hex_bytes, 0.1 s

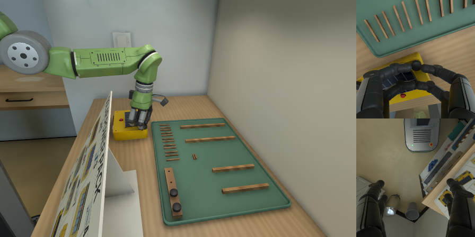R -449 179 54, 0 100 0, 68 0 73, 126, tips 18 -74 147, 18 74 147, -18 74 147, -18 -74 147. L -129 388 627, -15 99 2, -17 0 -98, 16, tips 18 16 131, 18 -15 130, -18 -7 127, -18 7 127. Base. Camera 1237, 2 49 87, 100 -5 0

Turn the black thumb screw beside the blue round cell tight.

800800800800800800000800800800800800800800800800800800800800800800800800800D7580081E7FF8007F17FF8007E380680081C804800800800
